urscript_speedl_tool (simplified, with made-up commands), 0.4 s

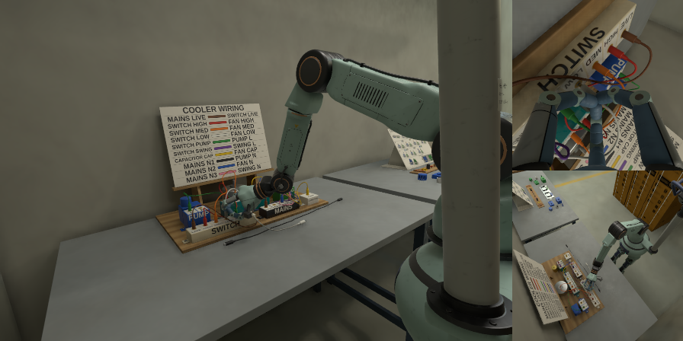R -132 340 898, -83 48 30, -43 -88 20, 0, tips 0 -9 131, 8 1 135, -7 2 135. Base. Camera 1227, -1 22 98, 100 6 0

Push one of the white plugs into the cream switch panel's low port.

speedl(in_tool([-0.002, -0.027, 0.014, 0.08, 0.00, 0.00]), a=5)
rq_move(247)
set_thumb([0.000, 0.010, -0.006])
set_index([-0.010, -0.007, -0.012])
set_middle([0.010, -0.006, -0.012])
set_base([0.000, 0.000, 0.000])
